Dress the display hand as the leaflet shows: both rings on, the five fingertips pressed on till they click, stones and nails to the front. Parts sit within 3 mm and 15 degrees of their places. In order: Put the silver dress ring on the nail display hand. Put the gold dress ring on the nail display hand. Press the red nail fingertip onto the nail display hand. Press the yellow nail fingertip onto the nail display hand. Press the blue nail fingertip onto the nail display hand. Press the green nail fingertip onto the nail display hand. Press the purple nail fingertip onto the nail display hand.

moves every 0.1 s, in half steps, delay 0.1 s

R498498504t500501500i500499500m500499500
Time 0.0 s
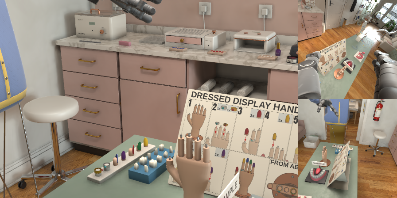C519 R497538546587549491509467406152t500408677i515590678m485590678e380478458

R495506508t500502501i500498501m500498501
R487520517t500509503i500494502m500494502
R480538526t500502500i500499500m500499500
R475554534504502504500t500506502i500495502m500495502e523498514
R468568541511504507500t500499498i500499499m500499499e526488526
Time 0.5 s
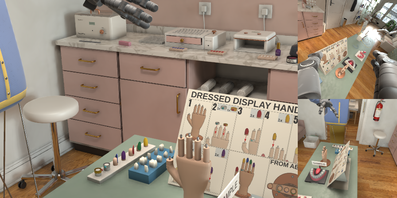C519 R494547550586550491509468406150t500414678i515586679m485586679e384478461

R462576548515508511500t500501499i500498499m500498499e537492529
R458584552520510516500t500500498e536480539
R460588552524512518500t500503499i500498499m500498499e534472543
R458586552526514520500t500503499i500497499m500497499e539488537
R458586552526514520500t500504500i500496500m500496500e548514526
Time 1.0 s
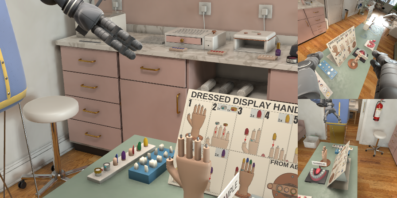C519 R484569563578562494502488401142t500417677i515582678m485582678e395471473

R460586550524514522500t500503500i500496500m500496500
R460586550522516520500t500504500i500496500m500496500
R460586552522516520500i500496500m500496500
R459586554522516520500t500503500i500496500m500496500e558540525
R458586552522518522500t500503500i500496500m500496500e554542523
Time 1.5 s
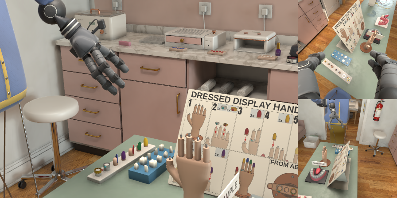C519 R473594575565576499488509401131t500423677i515576678m485576678e412478483

R458588550522518522500t500503500i500496500m500496500e554548525
R460586550520518520500t500508500i500496500m500496500e556556521
R460586552520518520500t500503500i500496500m500496500e558564521
R460588552518520522500t500507500i500496500m500496500e556566521
R460586552518520522500t500502500i500496500m500496500
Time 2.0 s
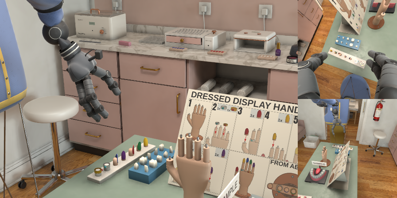C519 R462618588549587503467522408118t500429677i515570678m485570678e428492493

R460586552516518521500t500507500i500496500m500496500
R460584550514518519500t500502500i500496500m500496500
R462580546511514515500t500507500i500495500m500495500e544572526
R466568541507508509500t500501500i500495500m500495500
R473552533503504506500t500507500i500495500m500495500
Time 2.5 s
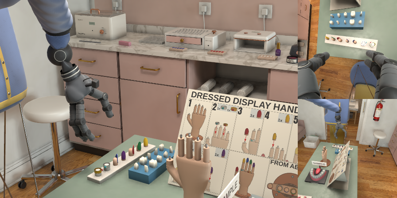C519 R452640600537593507451526417104t500437677i515563678m485563678e442510503

R480538524t500501500i500495500m500495500
R489522515t500501500i500495500m500495500
R495508507t500501500
Rt500502500
Rt500501500
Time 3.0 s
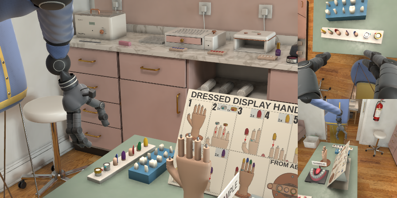C519 R449646603536593508450526417096t500439677i515557678m485557678e446515507

Rt500504500i500495500m500495500
Rt500502500i500499500m500499500
R500498504t500505500i500496500m500496500
R499498506t500500499i500502500m500502500
Rt500499500
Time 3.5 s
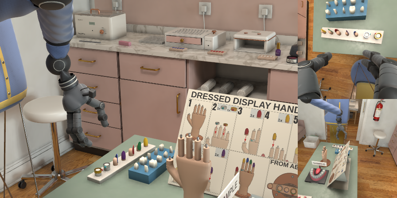C519 R449646604535593508450526417088t500444677i515554678m485554678e446515507

hold
hold
hold
R503492494502508502500t500505500i500495500m500495500
R509488485506518503500t500512500i500488500m500488500
R510492481511534507500i500488500m500488500
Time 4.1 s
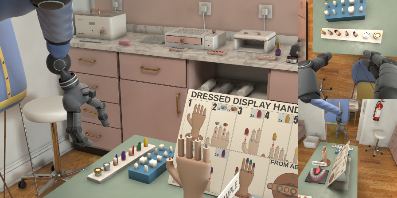C519 R450645602535593507447526420088t500444677i515554678m485554678e445515506

R510500479515550513500t500511500i500488500m500488500
R512506479520566516500t500512500i500488500m500488500e480512460
R514508477520578518500t500512500i500488500m500488500
R514508477520582518500t500512500i500488500m500488500
R512508477518584519500t500513500i500488500m500488500
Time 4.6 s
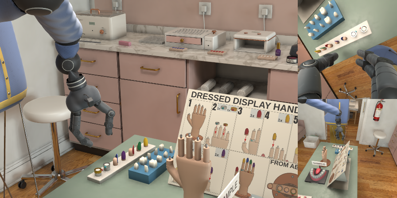C519 R454647595525597505407525473046t500465677i515533678m485533678e440518495

R514508475516586519500t500506498i500496499m500496499e485520471
R514508475512586519500t500503500i500497500m500497500e488516475
R514506477510586517500t500505499i500496499m500496499e490518479
R514506477508588517500t500512497i500490498m500490498e490522477
R514506475505586516500t500502500i500498500m500498500e490520479
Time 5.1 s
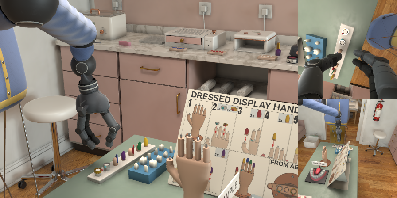C519 R457649588511599503415508552025t500477675i515524677m485524677e437522489

R512506475503582516500t500506498i500494499m500494499e490520481
R512504479501572512500t500495502i500503501m500503501
R512504481499558510500
R511508483499540508500
R507512485498524504500
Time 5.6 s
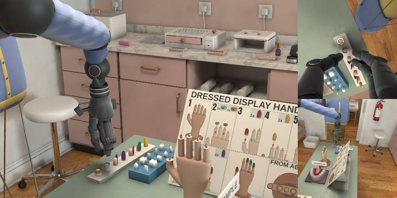C519 R460651581501600501459500591026t500475676i515524678m485524678e436527485

R501508492
hold
hold
hold
R500506502500502500500
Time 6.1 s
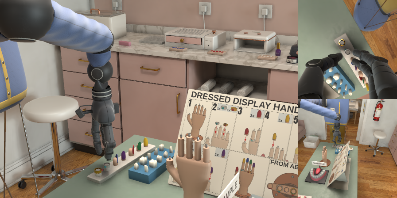C519 R461653580500600500463500593027t500475677i515524678m485524678e435528484

R500516500
R500526500
R500530500
R498530502e504520504
R498526502
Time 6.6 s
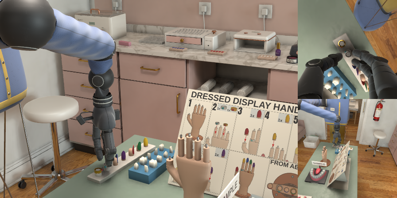C519 R461660579500600500464500593027t500475677i515524678m485524678e436533485

R500520502
R498514502
R498506502
hold
hold
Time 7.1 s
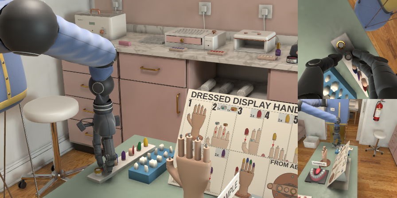C519 R461663580500600500464500593027t500475677i515524678m485524678e437535485

Rt500505500i500496500m500496500
hold
Rt500505500i500496500m500496500
Rt500505500i500496500m500496500
Rt500505500i500496500m500496500
Rt500505500i500496500m500496500
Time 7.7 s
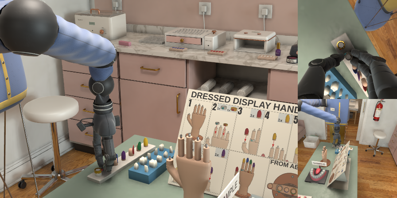C519 R461663580500600500464500593015t500482677i515519678m485519678e437535485

Rt500501500i500499500m500499500
Rt500503498i500498499m500498499
Rt500505498i500497499m500497499
Rt500506498i500496499m500496499
hold
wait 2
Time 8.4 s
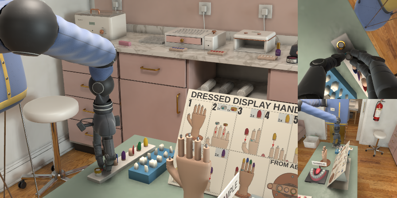C519 R461663579500600500464500593013t500483677i515518678m485518678e437535485

R498492502
R498484502
R500474502
R500468502
R500462504
R498462504
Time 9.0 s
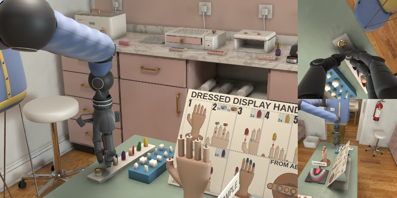C519 R461659579500600500464500593013t500483677i515518678m485518678e436532484

R498470502
R500478502
R500486504
hold
hold
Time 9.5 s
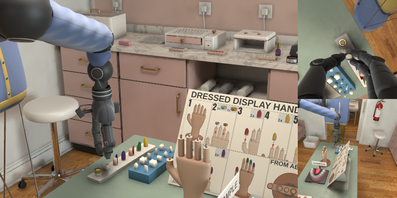C519 R461652580500600500464500593013t500483677i515518678m485518678e435528484

hold
R502482500e496482500
R506466495500500498500e490448505
R515450487499500492500e478420496
R524444478501502486500e464432477
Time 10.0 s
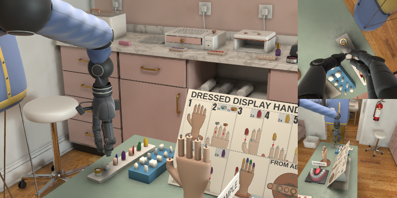C519 R462648579502600500464500593013t500483677i515518678m485518678e433518484

R539436464501506472500
R548438452502510460500
R554438447502510454500
R557440445500510452500
R560444447498510450500e445492449
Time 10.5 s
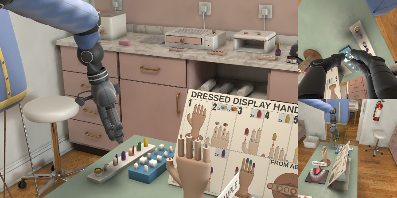C519 R475631567532595501472509596012t500483677i515518678m485518678e418508471

R560446447498512454500e447496450
R563446444500512472500e452496458
R567446442499512492500e459488467
R571446442501510516500e473478488
R573446441503510534500e491470507
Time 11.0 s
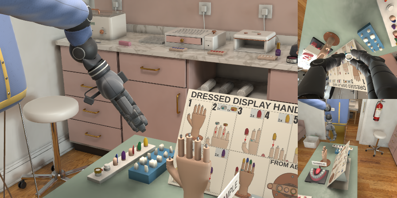C519 R491618553554584496484515598012t500483677i515518678m485518678e409505464

R575446441504512544500e512470523
R575448443506512548500e534476541
R573454441506510550500e548462564
R571462443506508546500e556438593
R564472450505508534500t500504498i500495498e552442594
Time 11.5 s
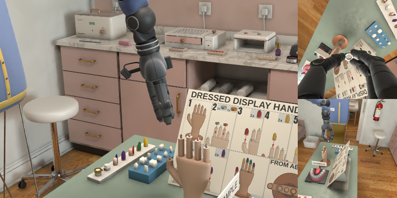C519 R511605535513599498490503599012t500483677i515518678m485518678e417492478

R551488459502504520500e544478566
R530506473499502508500
R511516487
R502512498
hold
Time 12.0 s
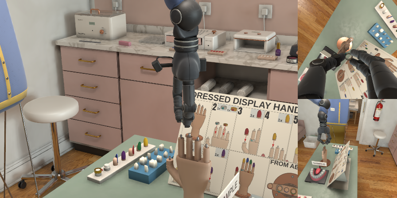C519 R521605526500600500492500600012t500483676i515518678m485518678e423490486

hold
hold
R490502499
R482510496500502500500
R482520496
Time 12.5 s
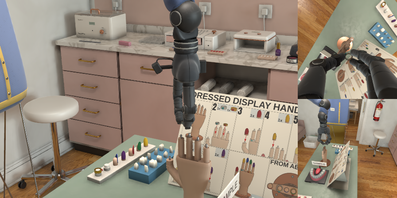C519 R520606526500600499492501600012t500483676i515518678m485518678e422491485

R486530499
R492532501
R496526502
R498520504
R498516504
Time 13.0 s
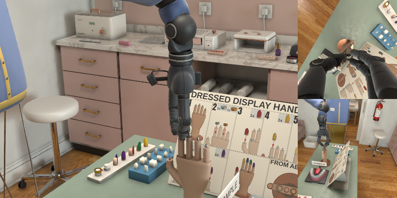C519 R517614525500600500493500600012t500483676i515518678m485518678e422495482

R498512502
R498508502
hold
hold
R500496504
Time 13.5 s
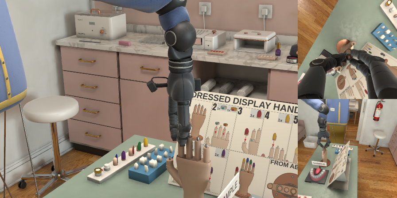C519 R517617525500600500493500600012t500483676i515518678m485518678e423497482

hold
hold
R498506502e504508500
R498514502e506512499
R498524504e508518499
R498528504e510522499
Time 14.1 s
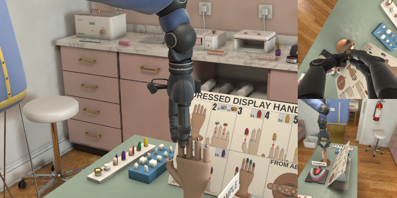C519 R517619525500600500493500600012t500483676i515518678m485518678e424498482

R498530502e510524497
R498526502e508522497
R498520502e506518497
R498512502t500503499i500497499e506514499
R498504502t500501500i500499500m500499500e504512498
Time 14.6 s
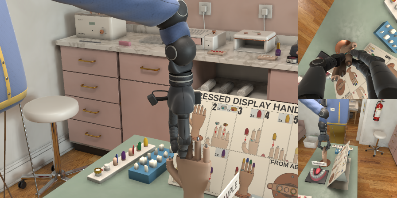C519 R517626525500600500493500600012t500483676i515518678m485518678e425502482

R498500504t500499500i500501500m500501500e504508500
Rt500498500i500502500m500502500e502506500
Rt500497500i500504500m500504500
Rt500496500i500505500m500505500
Rt500494500m500505500
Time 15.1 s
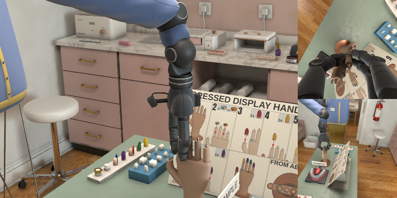C519 R517627526500600500493500600017t500480677i515520678m485520678e425502481

hold
hold
Ri500501500
hold
hold
R500480502
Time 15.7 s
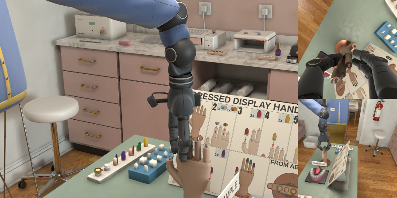C519 R517627526500600500493500600028t500474677i515524678m485524678e425502481

R500460502
R498440504
R498432504e489466507
R498432504e489464509
R493438509500500498500e486468505
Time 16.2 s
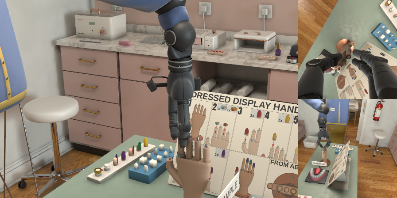C519 R517613526501600500493500600028t500474677i515525678m485525678e422494482

R468460525499492492500e470476483
R444484543496482482500e452482460
R428510551489466469500
R428526553485452461500
R429538557482444459500
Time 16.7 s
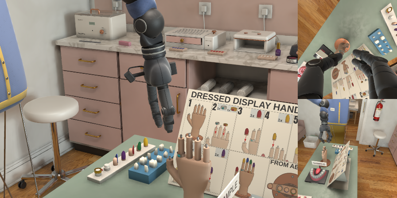C519 R504611535522597495471511595028t500474677i515525678m485525678e410488473

R431542556478442460500e467510465
R429544555472442460500e484514477
R427548555471440464500e499524484
R427550557470438481500e514524497
R425552557468438499500
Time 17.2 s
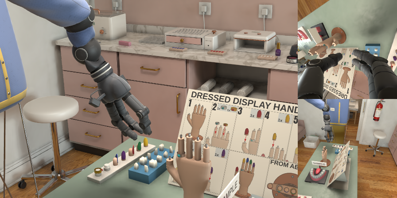C519 R488622548553584494439543566028t500474677i515525678m485525678e407490469

R431550554472440521500
R438546554477442538500
R444544549482444546500e533502531
R444544549484444548500e542506540
R444546547488442547500e544512542
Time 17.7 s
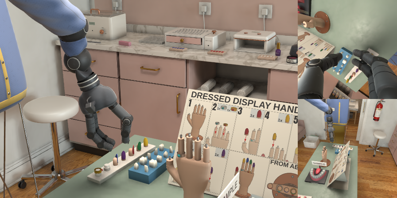C519 R469637562529596499405529507028t500474677i515525678m485525678e418492480

R446548547492444545500
R454548542495458537500
R461548536498474528500
R472544525499486516500
R485534513
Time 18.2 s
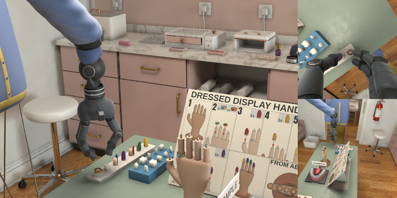C519 R457649571501600500403501474028t500474677i515525678m485525678e429497489

R493518507
hold
hold
R500506502500502500500
R500516502500504500500e506514499
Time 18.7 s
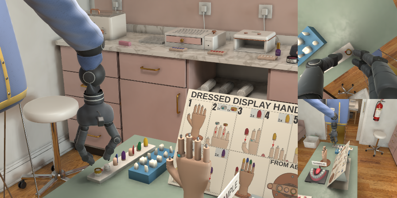C519 R456653572500600500404500473028t500474677i515525678m485525678e432502491

R500526502500504500500e510520501
R500530504500504500500
R500530504
R498526502
R498520502
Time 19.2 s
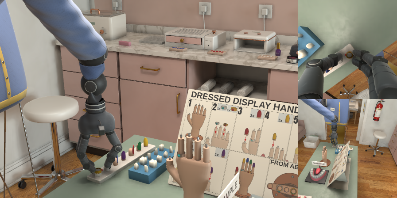C519 R456661572500600500403500476028t500474677i515525678m485525678e435508491

R498512502
R500504502
R498500502
hold
Rt500505500i500495500m500495500
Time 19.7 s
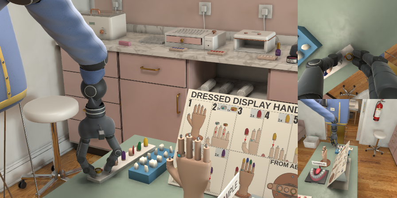C519 R456663572500600500403500476028t500474677i515525678m485525678e435510491

hold
Rt500505500i500495500m500495500
Rt500505500i500495500m500494500
Rt500501500i500495500m500494500
Rt500502499i500498499m500498499
Rt500505498i500497498m500497498
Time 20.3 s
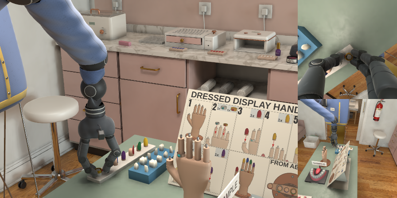C519 R456663572500600500403500476017t500479677i515518679m485518679e435510491

Rt500507497
Rt500507498i500496499m500496499
Rt500506498m500496499
hold
Rm500495498
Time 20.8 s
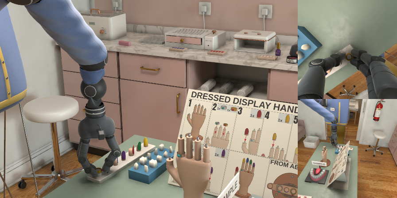C519 R456663572500600500403500476016t500481676i515519678m485519678e435510491

hold
R500494502
R500488502
R500480502
R498472502
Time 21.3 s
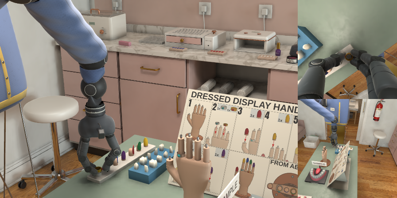C519 R456661572500600500403500476016t500481676i515519678m485519678e435508491

R498466502
R498462504e486468497
R500466504
R500472504
R500482502
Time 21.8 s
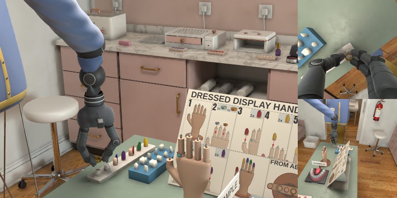C519 R456653572500600500403500476016t500481676i515519678m485519678e432501491

hold
R500496502
hold
hold
R500482500
R504464498500502500500
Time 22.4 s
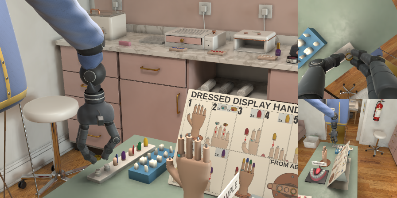C519 R456652572500600500403500476016t500481676i515519678m485519678e431500491

R511444493499508494500
R519434486501518488500
R530426475502536478500e446458461
R539424468505554467500e438456453
R545426466511564463500e435466452
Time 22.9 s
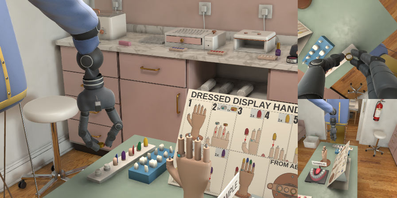C519 R462636567513599500401513496016t500481676i515519678m485519678e419488483

R549432464513566463500
R553438459517566462500
R557444459521564460500
R558448455525564460500e458506458
R562452454527564465500e467506467
